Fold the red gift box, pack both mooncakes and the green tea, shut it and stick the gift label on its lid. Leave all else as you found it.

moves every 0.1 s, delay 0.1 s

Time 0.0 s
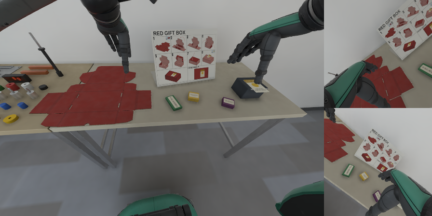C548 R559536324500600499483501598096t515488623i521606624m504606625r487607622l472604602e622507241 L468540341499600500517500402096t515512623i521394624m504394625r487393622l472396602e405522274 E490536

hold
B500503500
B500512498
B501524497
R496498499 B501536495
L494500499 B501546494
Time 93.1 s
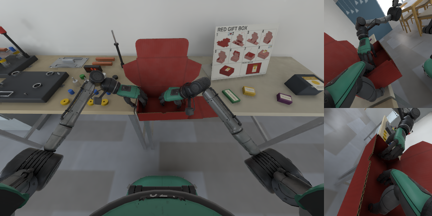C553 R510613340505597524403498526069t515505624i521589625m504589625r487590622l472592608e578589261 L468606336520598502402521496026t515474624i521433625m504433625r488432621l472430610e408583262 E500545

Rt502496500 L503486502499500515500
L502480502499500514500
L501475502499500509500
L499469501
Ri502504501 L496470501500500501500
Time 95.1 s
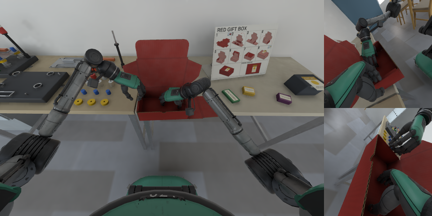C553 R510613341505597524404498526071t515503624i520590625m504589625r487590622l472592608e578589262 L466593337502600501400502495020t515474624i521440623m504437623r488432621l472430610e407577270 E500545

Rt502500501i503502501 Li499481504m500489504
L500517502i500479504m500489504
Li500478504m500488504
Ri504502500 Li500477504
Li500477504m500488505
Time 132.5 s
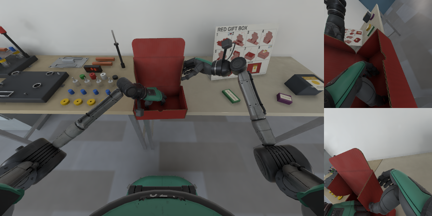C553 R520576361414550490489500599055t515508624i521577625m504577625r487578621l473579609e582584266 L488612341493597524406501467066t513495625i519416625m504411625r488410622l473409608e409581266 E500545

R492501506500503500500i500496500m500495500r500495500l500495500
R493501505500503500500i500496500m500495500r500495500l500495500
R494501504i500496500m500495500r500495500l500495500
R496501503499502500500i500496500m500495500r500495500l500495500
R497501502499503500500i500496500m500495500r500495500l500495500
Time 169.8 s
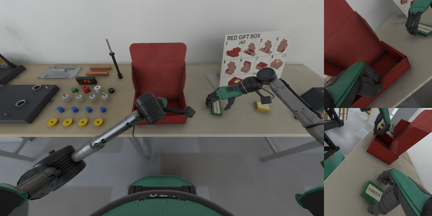C553 R570611335500600500402500520075t515502624i521591625m504591625r488592622l473593608e609568253 L497599314500600500487500401000t516463624i521450626m505451624r488453621l473452609e422589263 E500545

R500507500
L500500500
R500500500
hold
Rt500503500i500497500m500497500r500497500l500498501 Lt501482494i499509497r500501500
R500501500t500505500i500495500m500495500r500495500l500496501 Lt500494498i500503499m500501499r500501500
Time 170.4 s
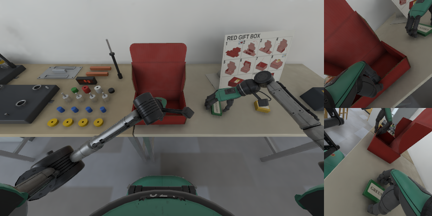C553 R571613335500600500402500520073t515502624i521591625m504591625r488591622l473593608e609568253 L497599314500600500487500401000t516463624i521450626m505451624r488453621l473452609e421589263 E500545

R500502500t500505500i500495500m500495500r500495500l500495501 Lt500501500i500499500m500499500r500499500
Rt500505500i500495500m500495500r500495500l500495501 Lt500501500i500499500m500499500l500498500
Rt500505500i500495500m500495500r500495500l500494500 L500497500t500502500i500499500m500498500r500498500l500497500
Rt500505500i500495500m500495500r500495500 L500481500t500502500i500498500m500497500r500497500l500497500
Rt500505500i500495500m500495500r500495500l500496500 L500466500t500505499i500493500m500492500r500492500l500493500
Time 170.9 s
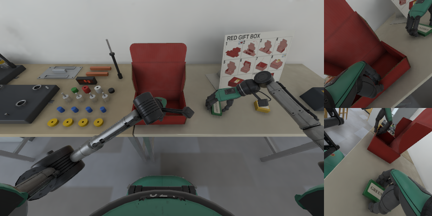C553 R571614335500600500402500520060t515508624i521583625m504584625r488583622l473583609e609568253 L497596314500600500487500401003t516466625i521447626m505448624r488451621l473449609e422588264 E500545

Rt500505500i500495500m500495500r500495500l500495500 L500465500t500510500i500486500m500487501r500485500l499486500
Rt500505500i500495500m500495500r500495500 L498475500t499514500i500482500m500484501r500480501l499481501
Rt500505500i500495500m500495500r500495500l500496500 L488487501502502500500t499516500i500482499m500483500r500480500l500484501
Rt500505500i500495500m500495500r500495500l500496500 L475495502503505500500t500517500i500483499m500482500r500482500l500482501
Rt500505500i500495500m500495500r500495500l500496500 L459499503505507499500t500518500i500484500m500483500r500487500l500480499
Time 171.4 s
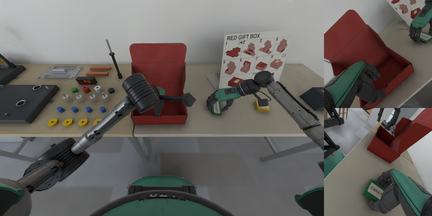C553 R570613335500600500402500520049t515512624i521577625m504576625r488575622l473576609e609568253 L491585314500600502484502401046t515485624i521423625m505424625r488424622l472425610e421586266 E500545

Rt500501500i500495500m500495500r500495500l500496500 L449500504506509498500t500518500i500484500m499482500r500484500l500481497
Ri500495500m500501500r500501500l500496500 L444500504507510498500t500512500i500488500m499487500r500486500l501488497e434483457
Rt500501500i500494500l500495500 L444500505507511499500t500504500
Ri500499500m500499500r500499500l500497500 L446499506506512499500l500498499
Rt500507500i500497500m500497500r500499500 L449499507506513498500
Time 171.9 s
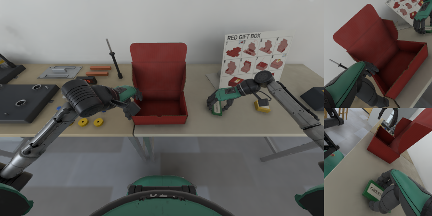C553 R570613335499600500402499520048t515511624i521574626m504575625r488574622l473570609e609568253 L464585317505599513465514407080t515501625i521406625m504406625r488406622l473405607e389576244 E500545

Rt500512499i500495499m500496499 L454499509505513497500
Rt501514498i500493498m500496499r500498499 L459498511504514496500l500499500
L462497515504515494500e486476474
Rt500513499i500491499m500495499l500499500 L464496518503515493500e494489484
L466496519502515492500
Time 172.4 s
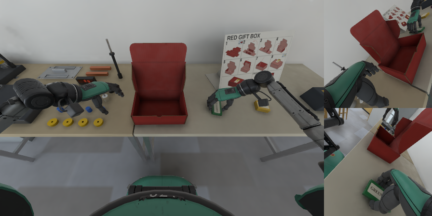C553 R571613335500600500402500520045t515513624i521574625m504573625r488573621l473570609e609568253 L443584323517597517444524421080t515501625i521406625m504406625r488406622l472404607e376560227 E500545

Rr500499500 L470497520502516492500
L474497521501517492500
L479497520501516492500
L488497513501510494500
L497499504500504498500
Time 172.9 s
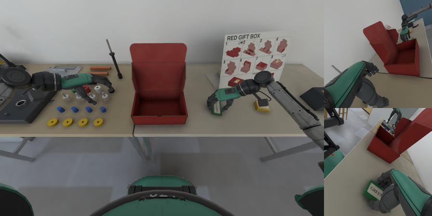C553 R571613335500600500402500520045t515513625i521573626m503573625r488573621l473569609e609568253 L431583333535593512430534438080t515501625i521406625m504406625r488406622l472404607e378563234 E500545

hold
hold
L500500500
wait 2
L500500501
hold
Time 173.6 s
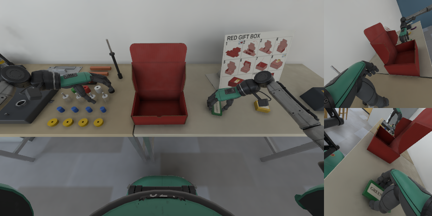C553 R571613335500600500402500520045t515513625i521573626m503573625r488573621l473569609e609568253 L431582333535593512429534438080t515501625i521406625m504406625r488406622l472404607e378563235 E500545

hold
hold
R500494500
R500485499
R499475499
R496471498 L500500499
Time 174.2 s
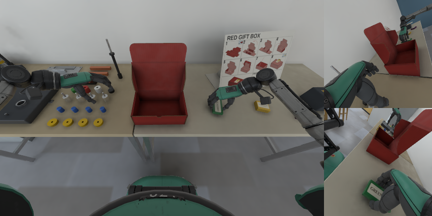C553 R570608335500600500402500520045t515513625i521573626m503573625r488573621l473569609e610567253 L431582333534593512429534438080t515501625i521406625m504406625r488406622l472404607e378563235 E500545

R489468495
R481465491
R474462488
R472462487
R481476491500500500500
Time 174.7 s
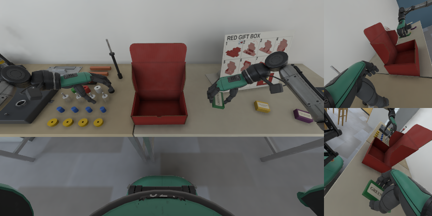C553 R560590330500600500402500520045t515513625i521573626m503573625r488573621l473569609e612563254 L431583333534593512429534438080t515501625i521406625m504406625r488406622l472404607e378563235 E500545

R493491497
hold
hold
hold
hold
R484498484500498500500
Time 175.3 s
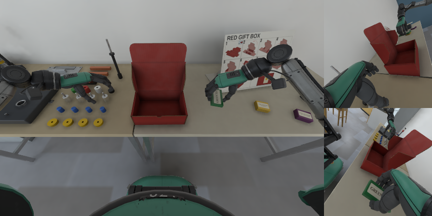C553 R558587329500600500402500520045t515513625i521573626m503573625r488573621l473569609e611563255 L431583333534593512429534438080t515501625i521406625m504406625r488406622l472404607e378563234 E500545

R468497470500497500500
R458496470500496499500
R455497478500495500500
R452497489500495500500
R449498496500495500500
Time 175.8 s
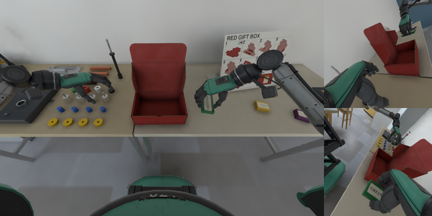C553 R540586318500600500401500513045t515513625i521573626m503573625r488573621l473569609e608567257 L431583333534593512429534438080t515501625i521406625m504406625r488406622l472404607e378563235 E500545

R447498499500495500500
R447499499500495500500
R448499500500495501500
R448499502501495501500
R449500508501495500500
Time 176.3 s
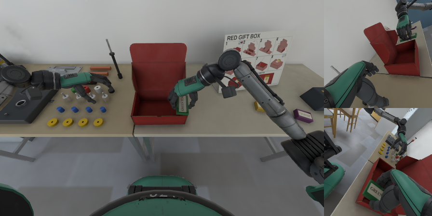C553 R512586317500600499400500504045t515513625i521573626m503573625r488573621l473569609e591572272 L431583333534593512429534438080t515501625i521406625m504406625r488406622l472404607e378563235 E500545

R450501513500495500500
R451503519500495501500
R455504521501495501500
R472502514
R490500505
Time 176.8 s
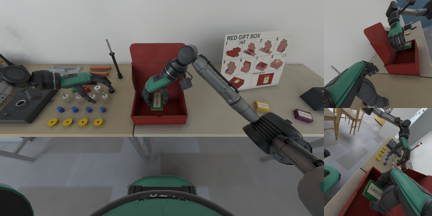C553 R488587326501600500400501495045t515513625i521573626m503573625r488573621l473569609e571570284 L431583333534593512429534438080t515501625i521406625m504406625r488406622l472404607e378563234 E500545

R500500501t501514498m501496499
hold
R501503501
R497516502
R494531503
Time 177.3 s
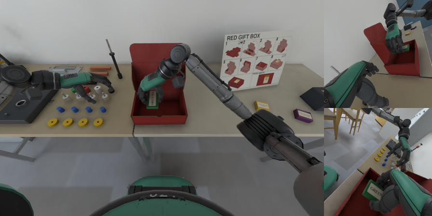C553 R486588326500600501400500496045t515513624i521573626m504573625r488573621l473569609e571571284 L431583333534593512429534438080t515501625i521406625m504406625r488406622l472404607e378563234 E500545

R493536503
R494533503
R495527502
R497522501
R499519501500501500500
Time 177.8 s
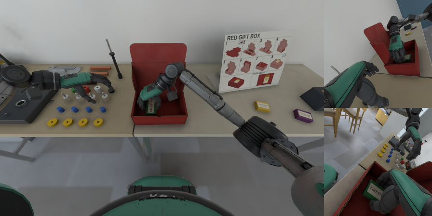C553 R483605328500600500400500496045t515513624i521573626m504573625r488573621l473569609e569576280 L431583333534593512429534438080t515501625i521406625m504406625r488406622l472404607e378563234 E500545

R499516501
R499513501
R500509500
R500504500
hold
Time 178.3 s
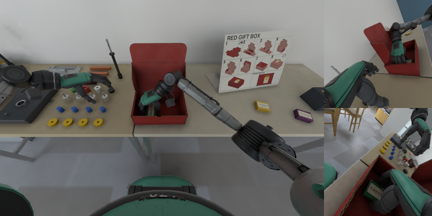C553 R483612328500600500400500496045t515513624i521573626m504573625r488573621l473569609e569578279 L431583333534593512429534438080t515501625i521406625m504406625r488406622l472404607e378563234 E500545

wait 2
Rt500507499i500496499m500498499
Rt499500500i500499500m500499500r500499500
Rt500499500i500501500m500501500r500501500l500501500
Rt500499500i500502500m500502500r500502500l500502500
Rt500499500i500503500m500503500r500503500l500503500
Rt500498500i500503500m500503500r500504500l500504500
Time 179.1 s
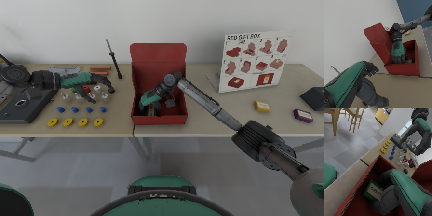C553 R483612328500600500400500496050t515510624i521575626m504575625r488575621l473571609e568578279 L431583333534593512429534438080t515501625i521406625m504406625r488406622l472404607e378563234 E500545

Rt500494500i500511500m500510500r500510500l500513500
Rm500510500r500511500l500516500
Rt500498500
Rt500501500i500502499
Rl500502500
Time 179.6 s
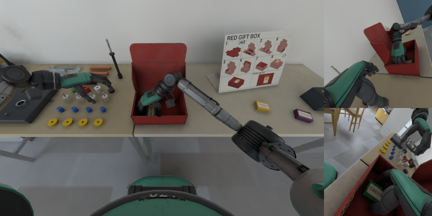C553 R483612328500600500400500496065t515506624i521586625m504586625r488587621l473588609e568578279 L431583333534593512429534438080t515501625i521406625m504406625r488406622l472404607e378563234 E500545

hold
hold
R502487499t500495500i500505500m500506500r500505500l500504499
R504473498t500490500i500510500m500510500r500510500l500508497
R505461498m500509500
R506456496t500495500
